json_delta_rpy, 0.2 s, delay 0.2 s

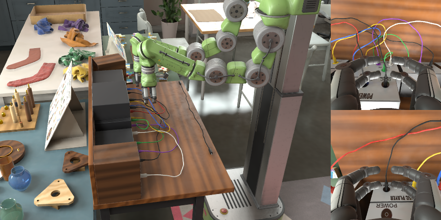R 559 -302 90, 0 0 -100, 0 100 0, 20, tips 19 -18 130, 18 18 130, -18 18 130, -18 -19 130. L 559 66 195, 0 0 -100, -1 100 0, 21, tips 18 18 130, 18 -19 130, -18 -18 131, -18 18 131. Base. Camera 741 1472 1022, -15 -84 -53, -98 18 1

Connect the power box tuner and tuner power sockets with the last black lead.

{"right": {"position": {"x": -5.4, "y": 0.0, "z": 3.3}, "rotation": {"roll": 0.0, "pitch": -0.4, "yaw": 0.0}}, "left": {"position": {"x": -6.0, "y": 0.1, "z": 3.2}, "rotation": {"roll": 0.0, "pitch": -0.4, "yaw": 0.0}}, "base": {"forward": -24.9, "left": 0.0, "turn_left": 0.0}}
